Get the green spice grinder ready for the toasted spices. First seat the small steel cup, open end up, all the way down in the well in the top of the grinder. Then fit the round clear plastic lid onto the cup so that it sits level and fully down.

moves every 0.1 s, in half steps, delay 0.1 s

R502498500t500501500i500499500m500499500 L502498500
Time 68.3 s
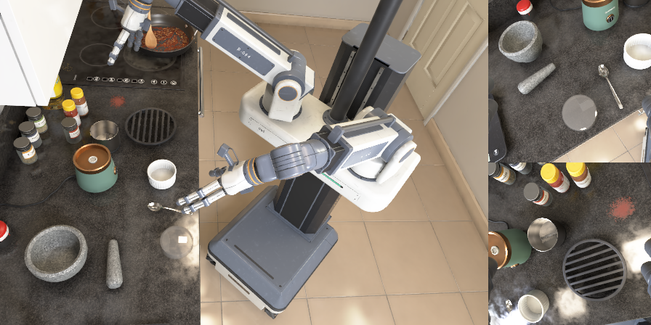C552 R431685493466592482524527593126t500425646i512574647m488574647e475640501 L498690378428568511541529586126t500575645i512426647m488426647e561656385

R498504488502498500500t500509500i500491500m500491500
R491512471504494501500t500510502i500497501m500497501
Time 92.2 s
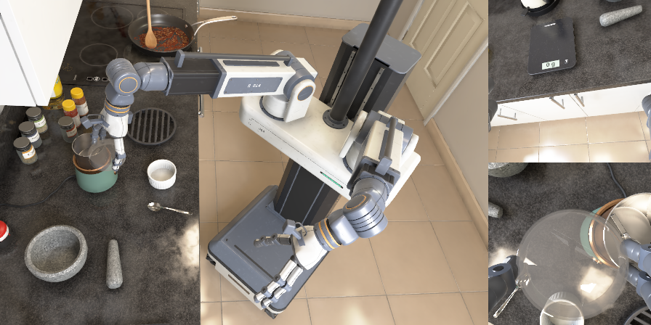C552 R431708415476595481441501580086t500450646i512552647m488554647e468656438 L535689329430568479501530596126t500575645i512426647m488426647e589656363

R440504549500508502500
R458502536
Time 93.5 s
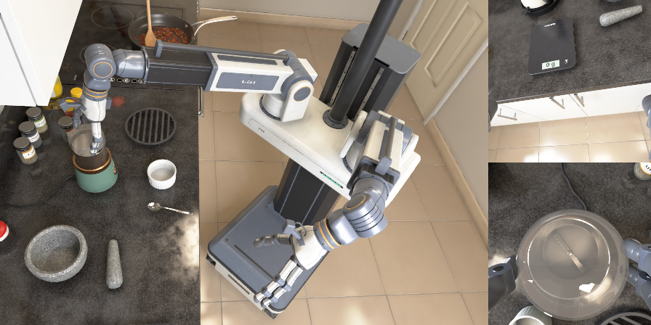C552 R417709426475595483445500584086t500450646i512552647m488554647e456657445 L534689329430568479501530596126t500575645i512426647m488426647e589656363

R506498491505498503500
R504502497505500503500
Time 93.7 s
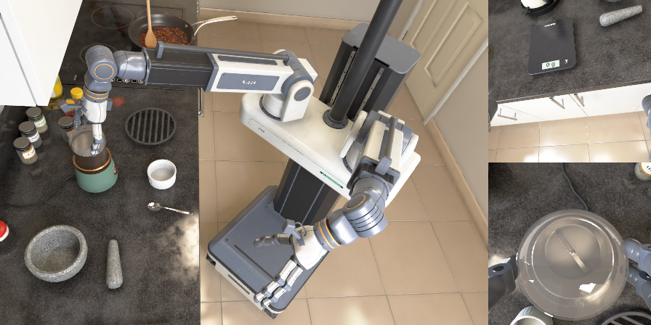C552 R418709425474595484445499583086t500450646i512552647m488554647e457657444 L534689329430568479501530596126t500575645i512426647m488426647e589656363

R502506500507500503500
R502506502
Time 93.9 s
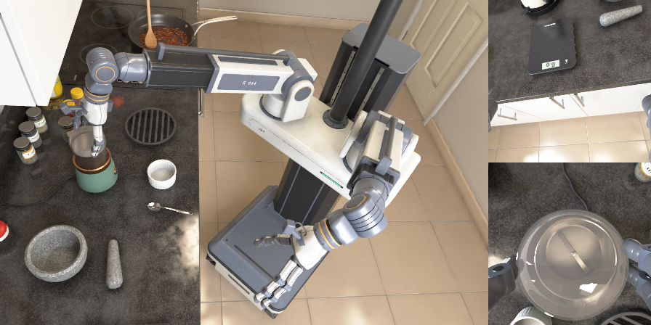C552 R418710425473595486445496583086t500450646i512552647m488554647e458657442 L534689329430568479501530596126t500575645i512426647m488426647e589656363

R500506502504500501500
R501504504
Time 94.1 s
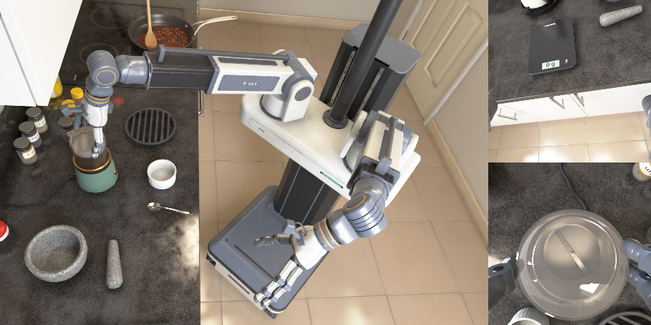C552 R418711425472595488444494583086t500450646i512552647m488554647e458658442 L534689329430568479501530596126t500575645i512426647m488426647e589656363

R501502506500500500500
R499502506498500500500
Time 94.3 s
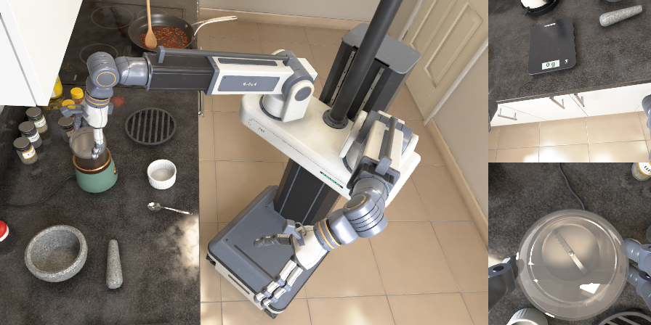C552 R418711425472595489445494583086t500450646i512552647m488554647e458659441 L534689329430568479501530596126t500575645i512426647m488426647e589656363

R499504504496500499500
R500504502491500497500
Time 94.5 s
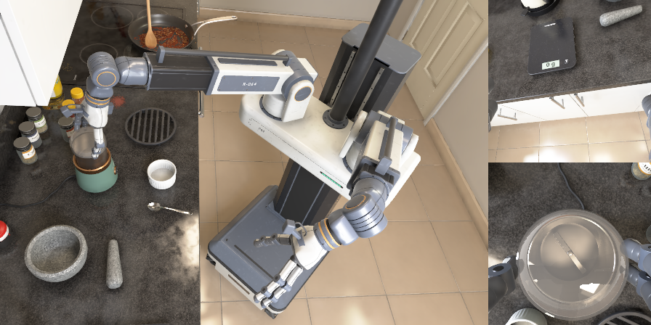C552 R418712426472595488445494583086t500450646i512552647m488554647e458659442 L534689329430568479501530596126t500575645i512426647m488426647e589656363

R502504502491500496500
R503504504491500496500
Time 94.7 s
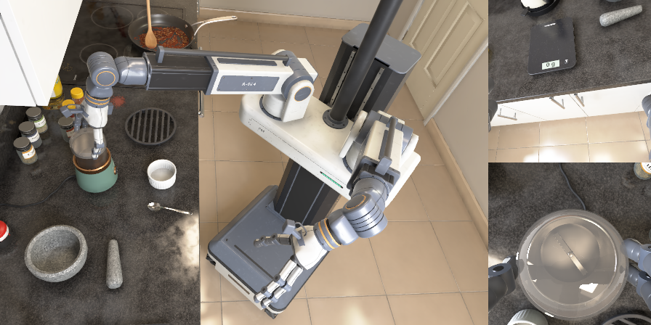C552 R417713426473595486444497583086t500450646i512552647m488554647e457660443 L534689329430568479501530596126t500575645i512426647m488426647e589656363

R500504502493504497500
R502504500498512500500
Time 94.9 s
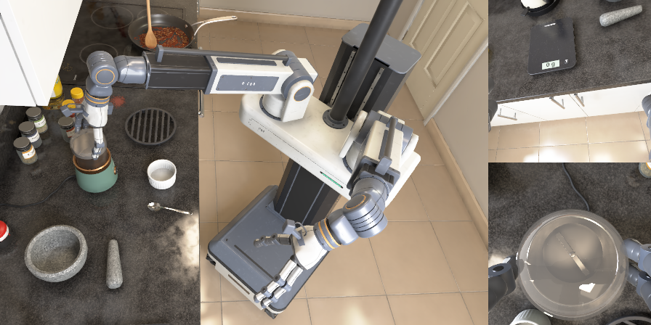C552 R418713426475595483444500583086t500450646i512552647m488554647e456660445 L534689329430568479501530596126t500575645i512426647m488426647e589656363

R502504500500522500500
R504502499500530500500
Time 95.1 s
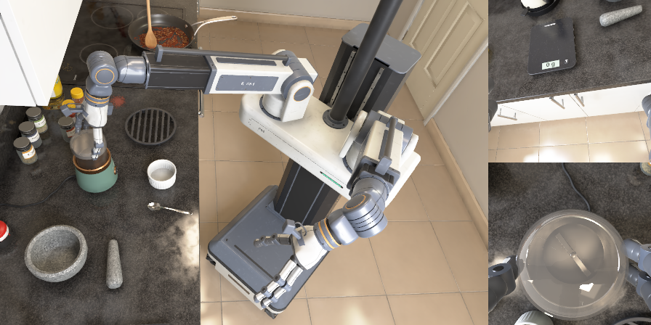C552 R417714426474595483448501585086t500450646i512552647m488554647e456661445 L534689329430568479501530596126t500575645i512426647m488426647e589656363

R502500500500536500500
R502498498500538500500
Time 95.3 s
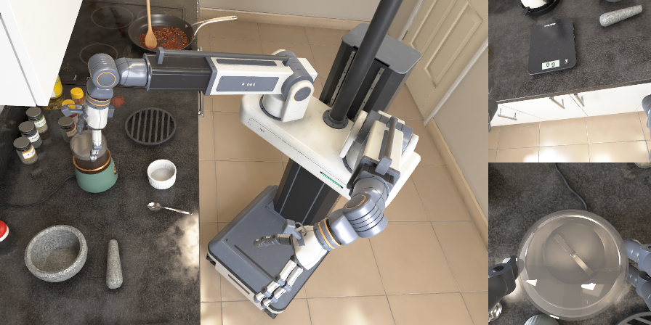C552 R417714426473595485457501590086t500450646i512552647m488554647e457661444 L534689329430568479501530596126t500575645i512426647m488426647e589656363

R502496500500532500500
R502494500
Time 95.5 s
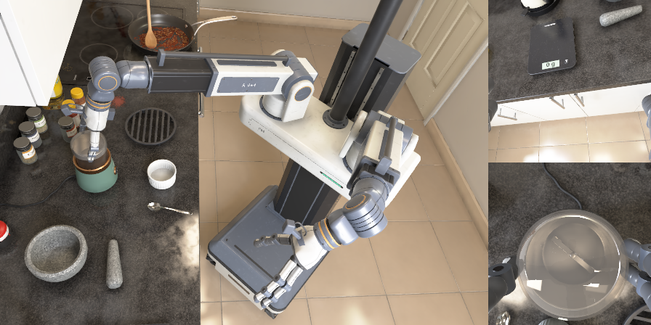C552 R417715426471595489469501595086t500450646i512552647m488554647e458661441 L534689329430568479501530596126t500575645i512426647m488426647e589656363

R502492502500496500500
R500494502500476500500
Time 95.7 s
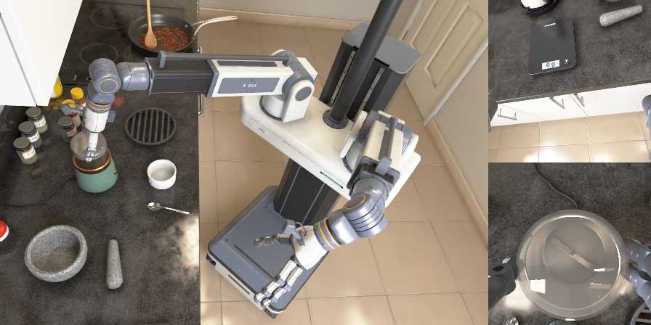C552 R417714426470595491476501597086t500450646i512552647m488554647e459661440 L534689329430568479501530596126t500575645i512426647m488426647e589656363

R501498504500472500500
R500504502
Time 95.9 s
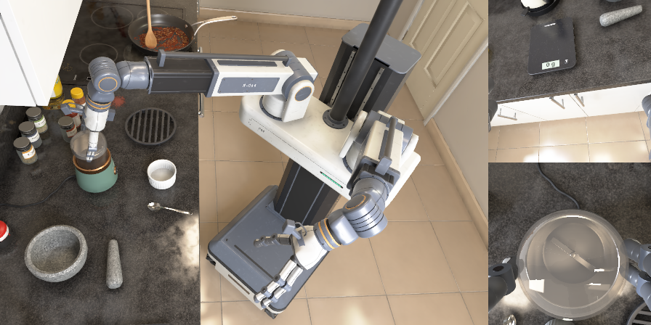C552 R417714426471595489469501595086t500450646i512552647m488554647e458661441 L534689329430568479501530596126t500575645i512426647m488426647e589656363

R502506502
R502506502
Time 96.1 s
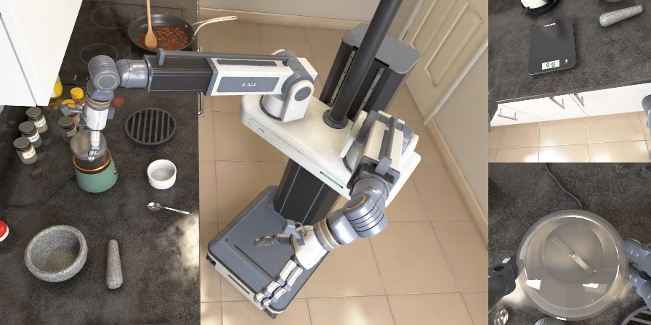C552 R417715426472595487463501593086t500450646i512552647m488554647e458661442 L534689329430568479501530596126t500575645i512426647m488426647e589656363

R502506502
R502506500
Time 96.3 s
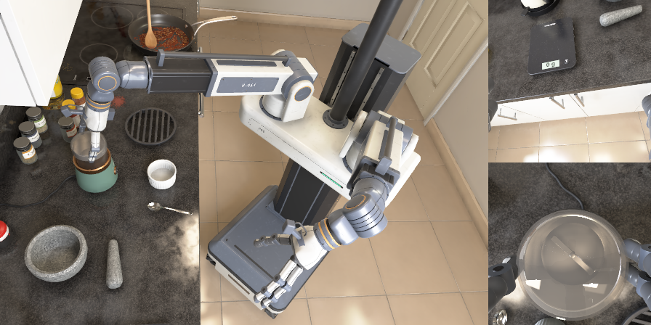C552 R417716426472595487463501593086t500450646i512552647m488554647e458662442 L534689329430568479501530596126t500575645i512426647m488426647e589656363

R502506500
R502504500
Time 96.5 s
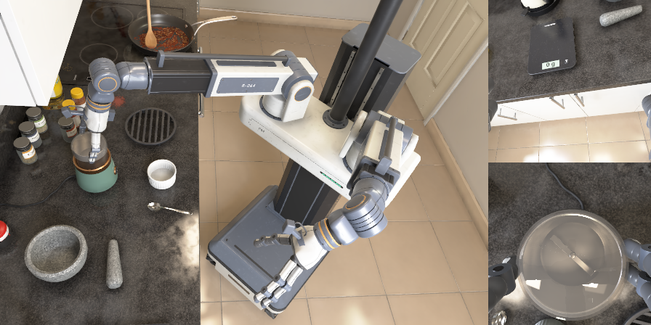C552 R417717426472595487463501593086t500450646i512552647m488554647e458663442 L534689329430568479501530596126t500575645i512426647m488426647e589656363

R502502502
hold
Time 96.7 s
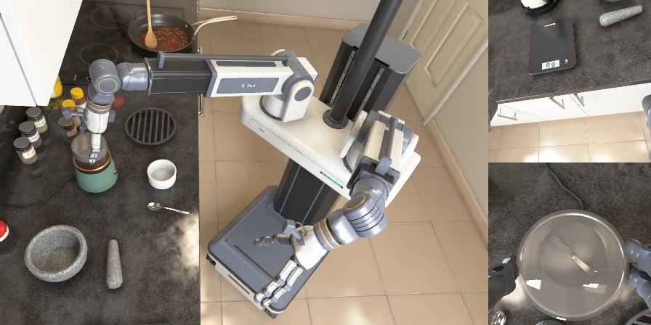C552 R417717426472595487463501593086t500450646i512552647m488554647e458663442 L534689329430568479501530596126t500575645i512426647m488426647e589656363

hold
R500498500
hold
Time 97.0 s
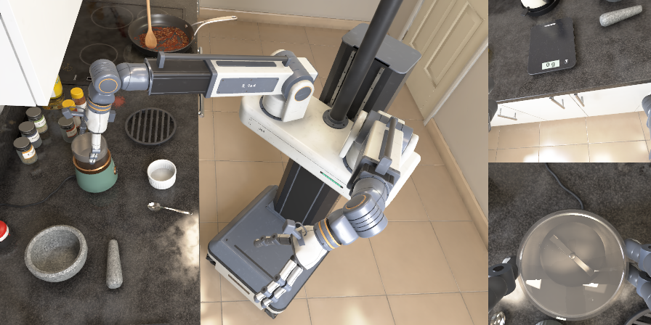C552 R418717426472595487463501593086t500450646i512552647m488554647e458664442 L535689329430568479501530596126t500575645i512426647m488426647e589656363

R502498502
R502498502
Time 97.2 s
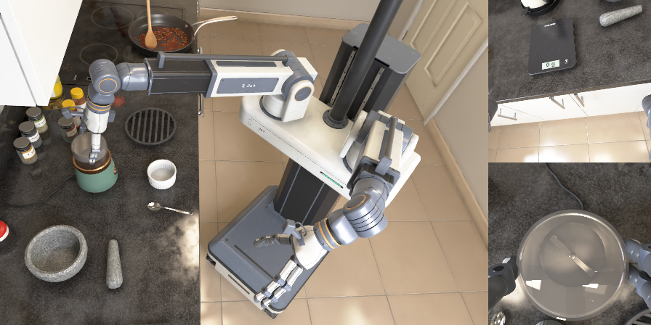C552 R417717426472595488463501593086t500450646i512552647m488554647e458663442 L535689329430568479501530596126t500575645i512426647m488426647e589656363

hold
hold
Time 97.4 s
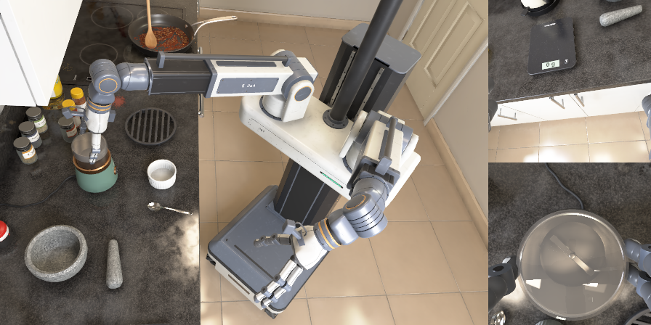C552 R418717426472595487463501593086t500450646i512552647m488554647e458663443 L535689329430568479501530596126t500575645i512426647m488426647e589656363

Rt500526497i500479499m500477499
Rt500509500i500493500m500492500
Rt500499500i500501500m500501500
Rt500498500i500502500m500502500
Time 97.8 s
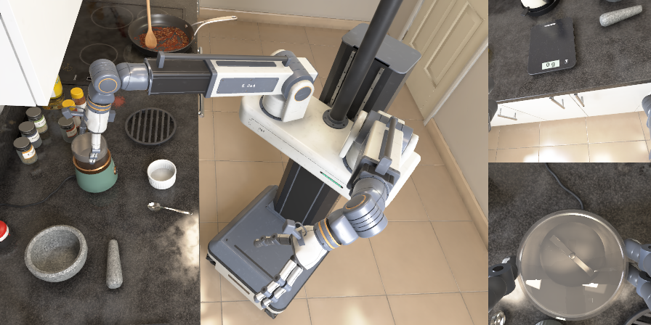C552 R417717426472595487463501593087t500449646i512553647m488554647e458663443 L535689329430568479501530596126t500575645i512426647m488426647e589656363

Rt500497500i500503500m500503500
Rt500497500i500504500m500504500
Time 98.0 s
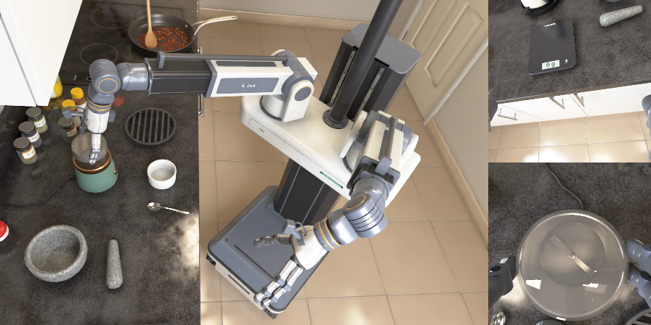C552 R417717426472595487463501593091t500447646i512554647m488556647e458663442 L534689329430568479501530596126t500575645i512426647m488426647e589656363

Rt500491500i500507500m500506500
Rt500493500i500505500m500504500
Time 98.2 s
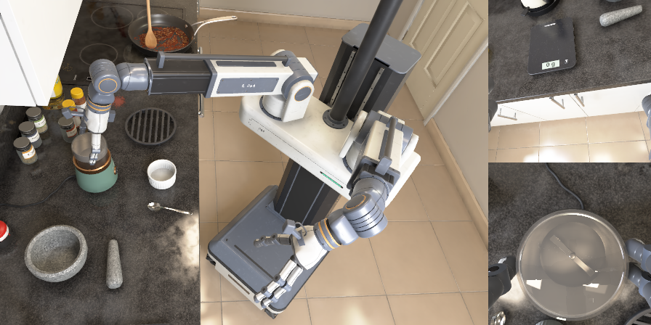C552 R417717426472595487463501593095t500445646i512557647m488558647e458664442 L534689329430568479501530596126t500575645i512426647m488426647e589656363

Ri500501500m500501500
Rt500499499i500499499
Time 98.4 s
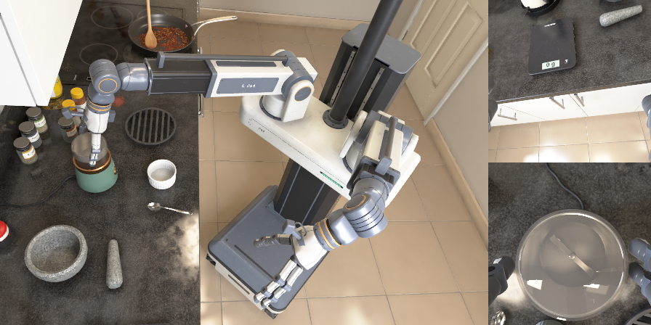C552 R417717426472595487463501593103t500440646i512560647m488561647e458664443 L534689329430568479501530596126t500575645i512426647m488426647e589656363

R504496501t500496499i500503499m500503499
R516492507t500492500i500508500m500507500
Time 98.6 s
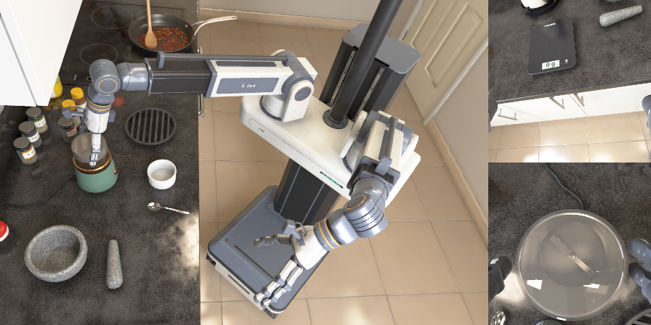C552 R418717426472595487463501593103t500439646i512559647m488560647e458664443 L534689329430568479501530596126t500575645i512426647m488426647e589656363

R531484515t500492500i500508500m500507500
R551472523
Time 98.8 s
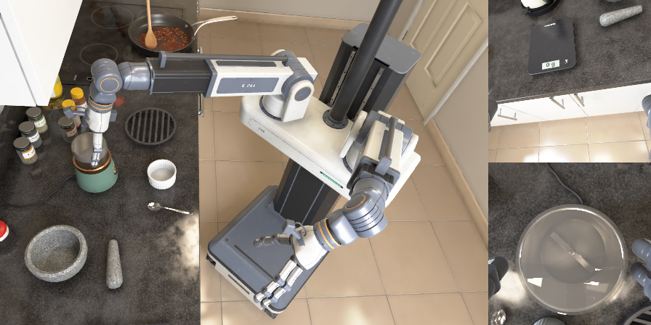C552 R419717427472595487463501593114t500434646i512565647m488565647e459663443 L534689329430568479501530596126t500575645i512426647m488426647e589656363

R565464531500502500500
R568458541502504498500
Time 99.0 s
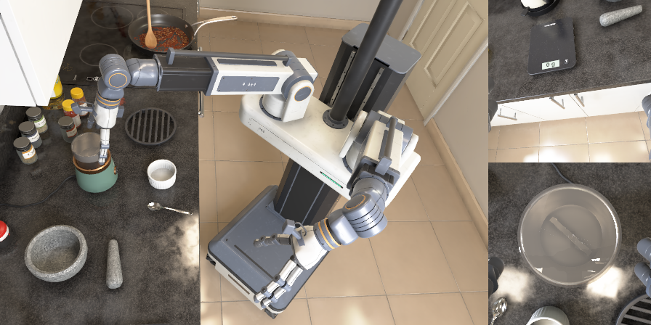C552 R425714429472595487463501593119t500431646i512567647m488568647e463661445 L534689329430568479501530596126t500575645i512426647m488426647e589656363

R568454551502506498500
R560454560502508498500
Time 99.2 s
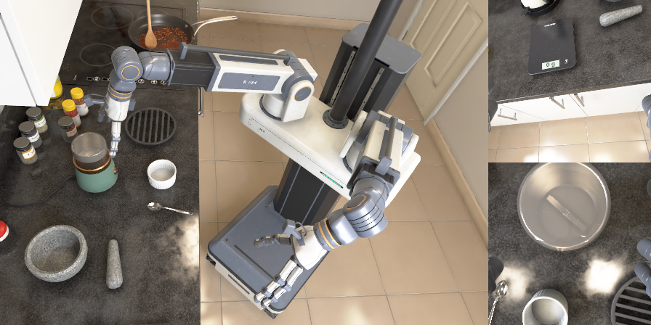C552 R433708435472595488465501594120t500431646i512568647m488568647e473657451 L534689329430568479501530596126t500575645i512426647m488426647e589656363

R551456568503508495500
R537458571503508495500
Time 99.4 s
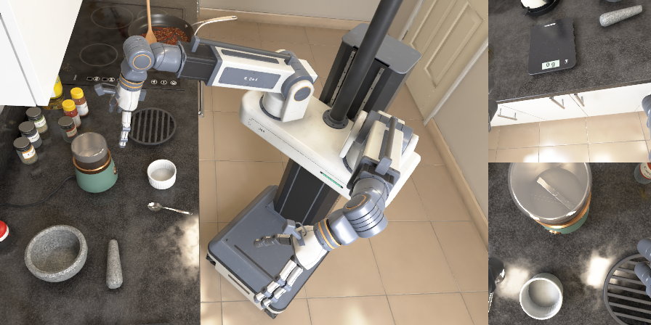C552 R438705440472595489467501594120t500431646i512568647m488568647e476655453 L535689329430568479501530596126t500575645i512426647m488426647e589656363

R528464566
R520472553502504498500
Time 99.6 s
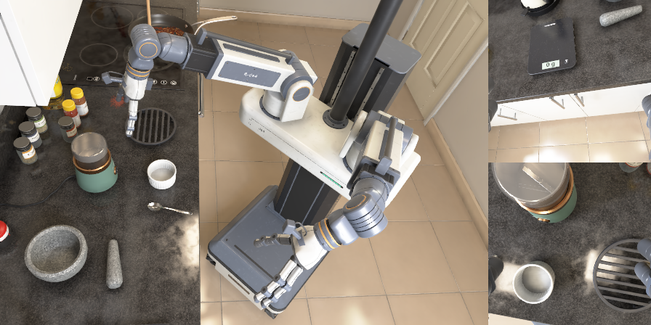C552 R441701447473596491470501595120t500431646i512568647m488568647e480652458 L535689329430568479501530596126t500575645i512426647m488426647e589656363

R511480539
R506490521502502498500
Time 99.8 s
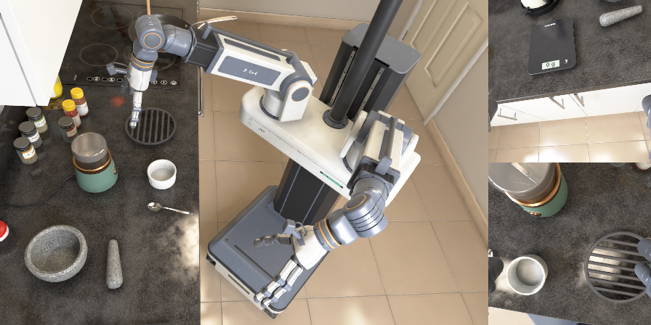C552 R443698453474596491471501596120t500431646i512568647m488568647e482649464 L535689330430568479501530596126t500575645i512426647m488426647e589656363

hold
hold
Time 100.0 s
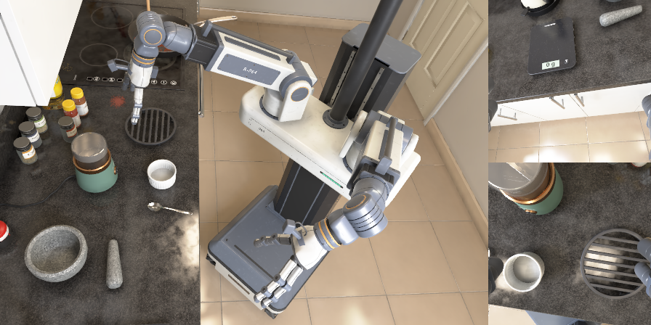C552 R444698454474596492471500596120t500431646i512568647m488568647e482649465 L535689330430568479501530596126t500575645i512426647m488426647e589656363

hold
hold
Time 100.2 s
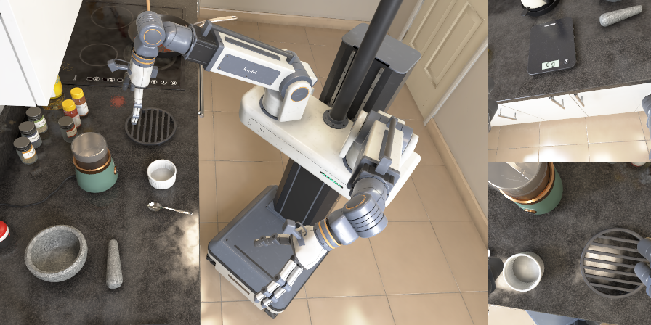C552 R444698454474596492471500596120t500431646i512568647m488568647e482649464 L535689329430568479501530596126t500575645i512426647m488426647e589656363

hold
hold
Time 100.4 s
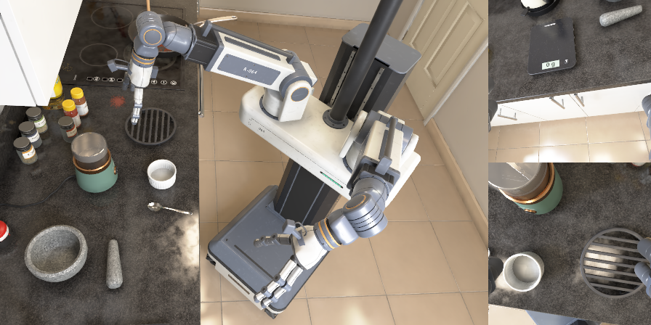C552 R444698454474596492471500596120t500431646i512568647m488568647e482649464 L535689329430568479501530596126t500575645i512426647m488426647e589656363

hold
hold
